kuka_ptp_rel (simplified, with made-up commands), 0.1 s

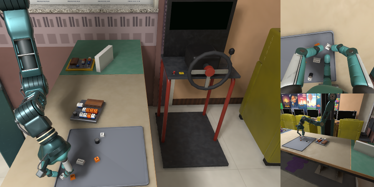R joints 106 16 95 22 -77 147, -4 -436 842, 0 0 -100, -33 95 0, 26, tips 0 -21 152, 18 11 152, -19 11 153. Torso joints 697. Base. Camera -61 -949 1495, 50 64 -58, 79 -62 1

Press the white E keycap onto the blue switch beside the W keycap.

PTP_REL {A1 0.66, A2 0.60, A3 -1.04, A4 2.66, A5 -2.04, A6 -5.05}
